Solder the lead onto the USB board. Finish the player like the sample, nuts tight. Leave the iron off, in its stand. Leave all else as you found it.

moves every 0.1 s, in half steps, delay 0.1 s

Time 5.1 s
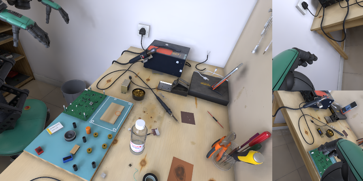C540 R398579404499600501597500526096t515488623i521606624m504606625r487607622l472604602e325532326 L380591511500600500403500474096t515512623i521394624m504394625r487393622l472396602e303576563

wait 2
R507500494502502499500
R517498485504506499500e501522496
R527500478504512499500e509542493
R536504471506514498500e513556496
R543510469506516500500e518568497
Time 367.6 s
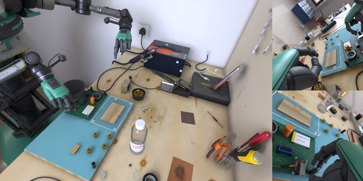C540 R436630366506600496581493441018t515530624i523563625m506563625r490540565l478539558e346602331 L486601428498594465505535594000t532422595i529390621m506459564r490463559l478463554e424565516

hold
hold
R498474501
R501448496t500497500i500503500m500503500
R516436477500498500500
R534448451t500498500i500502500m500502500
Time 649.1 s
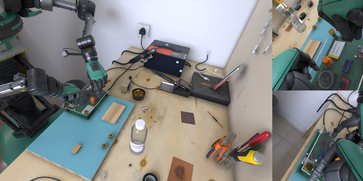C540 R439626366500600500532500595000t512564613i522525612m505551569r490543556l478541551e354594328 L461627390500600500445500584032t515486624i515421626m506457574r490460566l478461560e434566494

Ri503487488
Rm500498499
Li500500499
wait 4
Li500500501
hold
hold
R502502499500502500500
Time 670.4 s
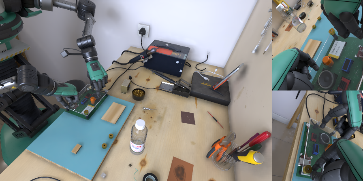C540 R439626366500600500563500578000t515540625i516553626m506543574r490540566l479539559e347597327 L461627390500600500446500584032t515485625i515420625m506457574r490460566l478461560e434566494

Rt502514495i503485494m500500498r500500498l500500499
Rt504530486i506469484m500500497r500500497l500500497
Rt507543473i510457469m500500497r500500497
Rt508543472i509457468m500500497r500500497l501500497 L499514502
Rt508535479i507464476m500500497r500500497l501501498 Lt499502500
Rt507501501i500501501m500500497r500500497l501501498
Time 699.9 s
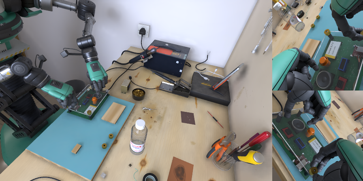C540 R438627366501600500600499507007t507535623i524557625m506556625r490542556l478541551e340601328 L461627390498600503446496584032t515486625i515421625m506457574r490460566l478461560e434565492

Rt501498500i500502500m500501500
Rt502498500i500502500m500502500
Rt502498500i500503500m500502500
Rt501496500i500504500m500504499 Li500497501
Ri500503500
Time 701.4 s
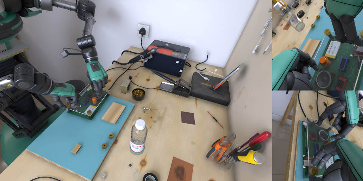C540 R438627366501600500565500576020t514529624i524564625m506564625r490541564l479539559e345594323 L461627390498600503446497584032t515486625i515421626m506457574r490460566l478461560e435565492

R502500499
Li500497501
Rt500504500i499497500m500495500
hold
Rt500504500i500496500m500495500
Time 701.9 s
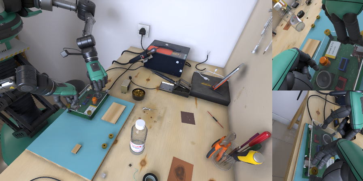C540 R438626366501600501562499579015t515531624i523562625m506561625r490541566l479539559e346594324 L461627390498600503446497584032t515486625i515421626m506457574r490460566l478461560e435565492

Rt500499500i500497500m500495500
Ri500496500m500495500
Rm500495500 Li501497500
Ri500496500m500500499
Rt501501500i500499500m500498499
Rt502514496i499496498m500493496r500500499l500501499
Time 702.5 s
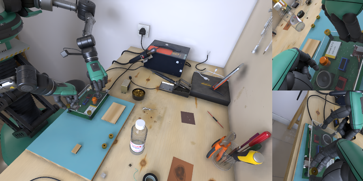C540 R438626366501600501562499579012t515530624i524557625m506556626r490541566l479539559e346594324 L461627390498600503446497584032t515486625i515421626m506457574r490460566l478461560e435565492

Rt503523492i498491496m499488494r500500497l501500497 Li500497500
Rt502524492i498490496m499487494l501500497
Rt502522492i498490496r500500497l501501497
Rr500500497l501501497
hold
Rr500500497l500500498
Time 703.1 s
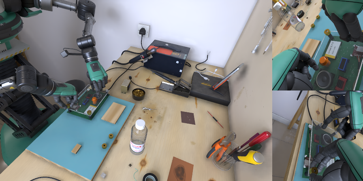C540 R438627366501600501562499579008t515533624i524557625m506555625r490541561l479540555e346594324 L461627390498600503446496584032t515486625i515421625m506457574r490460566l478461560e435565492

hold
Rr500501497l500500498
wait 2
R502504499r499501498l500501499
hold
R501504498499500502500
Rt502525490i498489495m499486492r500501499l500501499
Rt503527489i497487495m499485492 Li501498501
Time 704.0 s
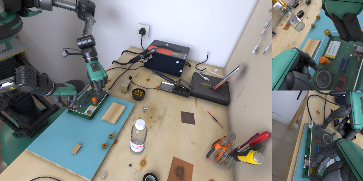C540 R438627366500600500562500579008t515533624i524557625m507555625r490542556l478541551e347594324 L461627390498600503446496584032t515486625i515420625m506457574r490460566l478461560e434565492

R502502499500504500500t503530486i497486494m498483490l500501500
R500502500500522500500
R499502498500542500500t503531486
R502502499500552500500m500485491
R504502501502550499500i496484493m501490494 Li500498501
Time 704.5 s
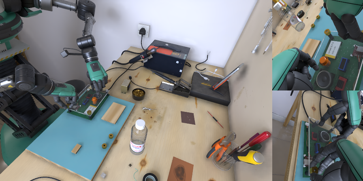C540 R438627365500600500575500566003t513535623i525557625m504550623r490543556l478542551e343595323 L461627390498600503446496584032t515486625i515421625m506457574r490460566l478461560e434565492

R502502501502534499500
hold
Rt507528487i494483492m502493496
Rt508529487i493480491m502496499 Li501497500
R505502503500504500500i493478491m501497500
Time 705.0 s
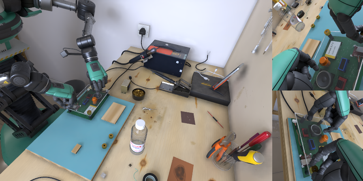C540 R438627365500600500587499550000t513536623i526559625m505545620r490543556l478542551e341596323 L461627390498600503446496584032t515486625i515421626m506457574r490460566l478461560e434565492

R502502506500520500500i494477490m500499501
R500504506500540500500
R502504506501552502500t506531485i495477489m500500501
R502504506501552502500
R502504506500534500500
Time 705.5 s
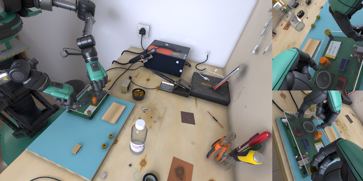C540 R438626365500600500597500524000t512536623i523559626m506544621r490543556l478542551e340599325 L461627390498600503446496584032t515486625i515421625m506457574r490460566l478461560e434565492

Rt510530486i497475489
Rt511527488i498477490m499493495 Li501496501
R502506506501500502500
hold
hold
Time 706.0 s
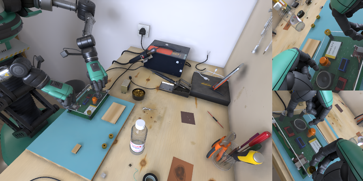C540 R438626365500600499599500513000t511538622i529556625m506544621r490543556l478542551e340600326 L461627390498600503446496584032t515486625i515421626m506457574r490460566l478461560e435565492

R502502499500500500500t512527488i490479490 Li501496500
hold
Ri491478488
Rt506525488i496482492
R501510498
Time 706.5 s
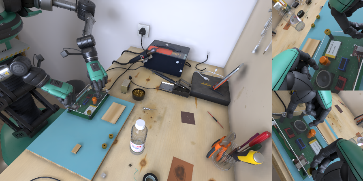C540 R438625365501600499599499513000t513539622i523553624m506545621r490543556l478542551e340599326 L461627390498600503446496584033t515486625i515420625m506457574r490460566l478461560e434565492

hold
Li500498501
Rt505526487i497488494m499493495
Rt504519491i497492496m499499498r500500501l501499501
Rt503503497i499502499m500511502r500499504l501498504
Rt502489501i501511501m500521504r500498508l500499505
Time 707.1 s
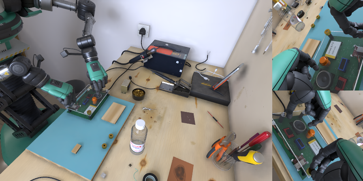C540 R438625365501600500599499513000t513540622i523554624m505548621r490542557l479541552e340599326 L461627390498600503446496584032t515486625i515421626m506457574r490460566l478461560e434565492

Rt503485502i501513502m500520504r500499505l501498507
Rt502484503i501515502m500512502l500499505
Rt501484504i499507501r500500502l501499503
Rt500494501i499501500 Li501497500
Rt500501500m501500500r500500502
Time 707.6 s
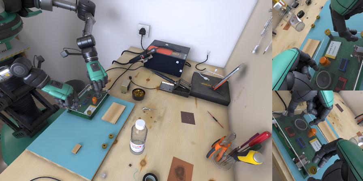C540 R438626365500600499599500513030t516523625i523568625m505567625r490541564l479539559e340600326 L461627390498600503446496584032t515486625i515421625m506457574r490460566l478461560e435565492

Rt499504499i500498500r500500502
Rt499504500m501499500
Rr500499501
hold
R502500499t500499500i500501500m500501500
R504488501502498501500t500499500
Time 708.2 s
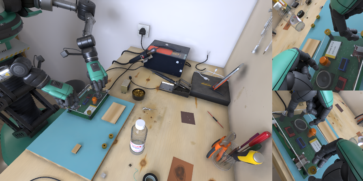C540 R438626365500600499599500513024t515527624i523566625m507566625r490540566l479539559e340600326 L461627390498600503446496584032t515486625i515421625m506457574r490460566l478461560e434565492

R509474502502496501500
R526474495501486502500
R542488486500472500500 Li500498501
R555498481500464500500
R558502478500464500500
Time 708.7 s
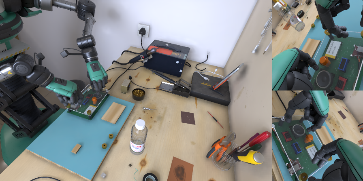C540 R445622363500600500595500530026t515526624i523567625m506567625r490540566l479539559e347596326 L461627390498600503446496584032t515486625i515421625m506457574r490460566l478461560e435565492

R560502477500464500500
R558502478502464499500
R555502481502466499500
R551502482500470500500
R534502488499480498500
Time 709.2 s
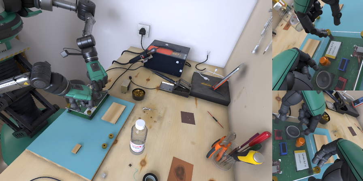C540 R459622359499600500582500557026t515526624i523567625m506568625r490540566l479539559e360590330 L461627390498600503446496584032t515486625i515421625m506457574r490460566l478461560e435565492

R515502494499490498500
hold
Li501497501
hold
R502508499
R504516499t500502500i500499500m500498500
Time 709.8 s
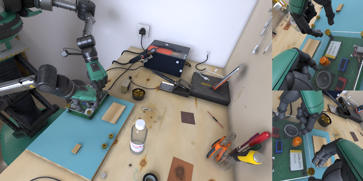C540 R461622358500600500580500561026t515526624i523567625m506568625r490540566l479539559e362589330 L461627390498600503446497584032t515486625i515421626m506457574r490460566l478461560e434565492

R504522499t500504499i500498499m500498499
R502522499t500501500i500499500m500499500 Li500497500
R502516499
hold
hold
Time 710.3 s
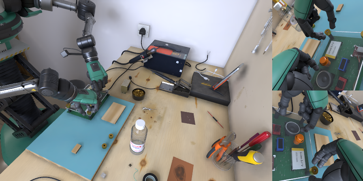C540 R461626358500600500580500560023t515528624i524566625m506566625r490540566l479539559e362590331 L461627390498600503446497584032t515486625i515421626m506457574r490460566l478461560e435565492

Rt500501500i500498500m500498500
Rt500505500i500495500m500495500
Ri500495500m500495500
Rt500504500i500495500m500495500 Li501497500
Rt500504500i500495500m500495500
Rt500504500i500495500m500495500
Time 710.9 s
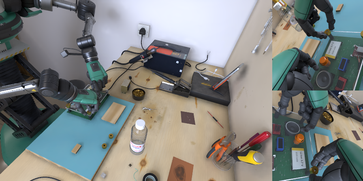C540 R461627358500600500580500560013t515532625i524560626m507560626r490540566l479539559e362590331 L461627390498600503446496584032t515486625i515420625m506457574r490460566l478461560e434565492

Rt500502499i500499499m500498499
Rt501510497i499495498m499495497r500500499l500500499
Rt502519493i498492496m499491495r500500497l500500497 Li500497501
Rt502523492i498489496m499489495
Rt502521492r500500497l501500497
R502502499r500500497l501501497
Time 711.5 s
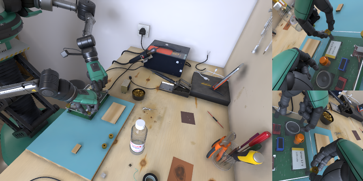C540 R461627358500600500580500560008t516535624i524558625m506558625r490540563l479539557e362590331 L461627390498600503446496584032t515486625i515421625m506457574r490460566l478461560e435565492

Ri498489496
Rr500500497l500500498
Rt501520492l500500498
R502502499501502502500r500501497
R502502499500518500500
R502502499500538500500l500501499
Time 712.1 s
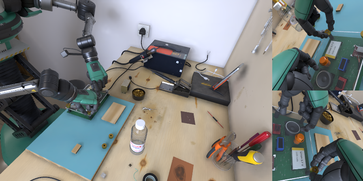C540 R461627358500600500581500559008t516535624i524558625m506558625r490540558l479540553e361591331 L461627390498600503446496584032t515486625i515421625m506457574r490460566l478461560e434565492

R502502499500552500500r499501499
R502502499500556500500
R502500499500540500500
R503500497500518500500r500501499l500501499
hold
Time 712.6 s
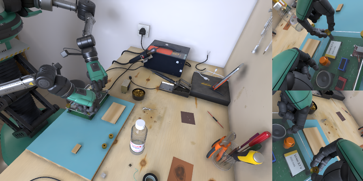C540 R461627358500600500597500525007t512536623i524557625m506558625r490541557l478541552e358594331 L461627390498600503446496584032t515486625i515420625m506457574r490460566l478461560e434565492

Rt507520493r500501499 Li500498501
R503500497500502500500
R503502497500518500500 Li501498501
R501502498500540500500
R501502498500554500500
R503502497500556500500t509520492r500501500
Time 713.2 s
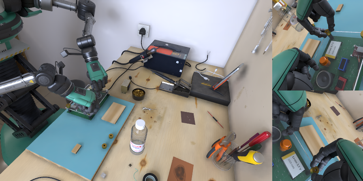C540 R461627358501600500600499507007t511536623i524556625m506559625r490542556l478542551e357596333 L461627390498600503446497584032t515486625i515421626m506457574r490460566l478461560e435565492

R503502497501540502500m500488494
hold
hold
Rt511520492 Li500498500
R501502498498502501500
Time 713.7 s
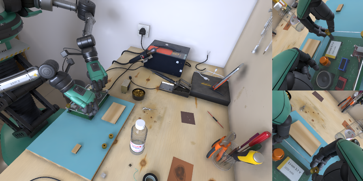C540 R461627358500600501599500485007t510536623i524556624m507559625r490543556l478542551e358597335 L461627390498600503446497584032t515486625i515421626m506457574r490460566l478461560e435565492

R501502498498518501500t512520492
R501502498500538500500
R501502498500534500500
R501502498500518500500t513521492i497490496
hold
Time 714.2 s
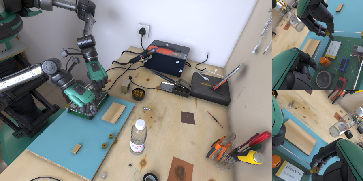C540 R461627358501600500594499467007t511535623i525556624m507559625r490543556l478542551e359598338 L461627390498600503446497584032t515486625i515420625m506457574r490460566l478461560e435565492

hold
Rt511518494i497492497m499489495
Rt504508498i499496499m499495498
Rt499500500i500501500m500501500
Rt500499500
Rt500499500i500502500m500502500
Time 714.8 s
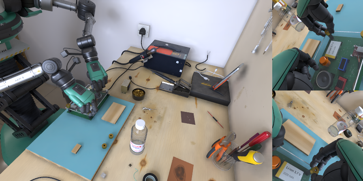C540 R461627358501600500594499466010t511534624i525557625m507560626r490543556l478542551e359598338 L461627390498600503446497584032t515486625i515420625m506457574r490460566l478461560e434565492

Rt501498500i500502500m500502500
R501502498t501496500i500503500m500503500 Li500499500
Ri500503500
Rt500498500i499502500
Rt501500500i499502500r500499501l500499501
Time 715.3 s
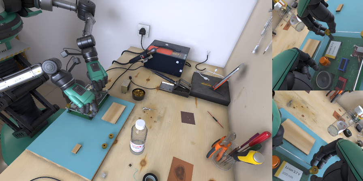C540 R461627358501600500594499465017t512530624i525561625m507564626r490543556l478542551e359598338 L461627390498600503446496584032t515486625i515421625m506457574r490460566l478461560e435565492

R502500501501498502500t502500500r500500503 Li501498501
R502502501501474502500r500499504l501498505e495490481
R502502499500446500500t502500500i500501500r500497505l501499504
R501502496500426500500r500498506l501498504
R501498498502422499500l500500504
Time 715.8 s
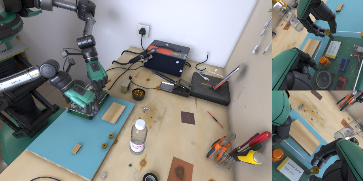C540 R461627358500600500599500489019t514530624i524563625m507564626r490540561l479540555e358597335 L461627390498600503446497584032t515486625i515421625m506457574r490460566l478461560e435565492

R502498499502420499500r500501503l500500504
R502500499500420500500t501499501r500500502l500500502
R503500497500420500500
R503500497502424501500i499501500
R502500499502446499500
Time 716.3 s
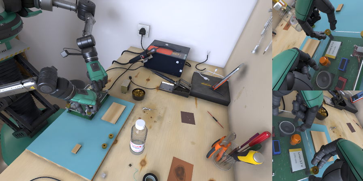C540 R461627358500600500580500560020t515529625i524564625m507564626r490540566l478539559e362589331 L461627390498600503446497584032t515486625i515421625m506457574r490460566l478461560e435565492

hold
hold
Rt500503500m500498500
Rt500506500i500496501m500494500
Rt500506500
Rt500506500i500495500m500494500
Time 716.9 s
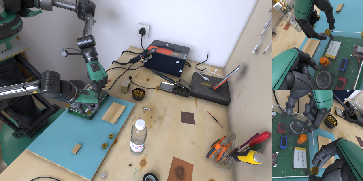C540 R461627358501600500573500568014t515532625i523563626m507561626r490540566l478539559e363589331 L461627390498600503446497584032t515486625i515421625m506457574r490460566l478461560e435565492

Rt500501499i500493499m500499499
Ri500493499
Rt500506498i500498499m499496498
Rt501517496i499496498m499491497r500500498l501501499
Rt502524492i498493496m499488495r500500497l501500497
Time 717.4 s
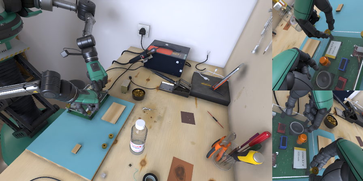C540 R461627358500600500573500568010t515533625i524558625m506559625r490540566l478539559e363589331 L461627390498600503446497584032t515486625i515421625m506457574r490460566l478461560e435565492

Ri498492497r500500497l501500497
Rt502521492i498491497r500500497l501500497
Rr500500497
Rr500500497l500500498
hold
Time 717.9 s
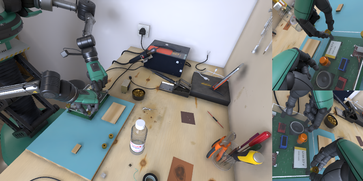C540 R461627358500600500573500568008t515535625i524558625m506558626r490540561l479539555e363589331 L461627390498600503446496584032t515486625i515421625m506457574r490460566l478461560e435565492

R504502499501520502500r500500497l500500498
R504502499501544502500
R502502499500560500500t503523491i498490496m499488495r500501498l500501498
R501502498499566498500t505526490i498489496m499487494
R503502497500566500500t507528488i498489495m499485493r499501499l500501499 Li500499501
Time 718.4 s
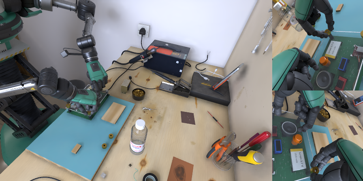C540 R461627358500600500590500543008t511535624i524557625m506559626r491540558l479540552e359592330 L461627390498600503446497584032t515486625i515420625m506457574r490460566l478461560e435565492

R503502497500564500500t509528488r499501499l500501499
R503502497500546500500t511528488m500483492l500501499
Rt513528488i497490496r500501499l500501499
Rt513526489i496487495m499486493r500502499 Li501499500
R502500501
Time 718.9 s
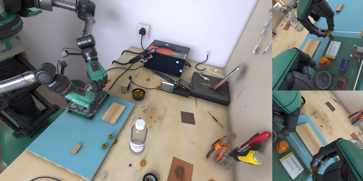C540 R461627358501600500600499507006t510537624i525558625m508557626r490542556l478541551e357594331 L461627390498600503446497584032t515486625i515421626m506457574r490460566l478461560e435565492

R502500501500502500500
R502500501500520500500
R502502501500540500500t513527488i497485494m500489494
R502502501500538500500
Rt514528488
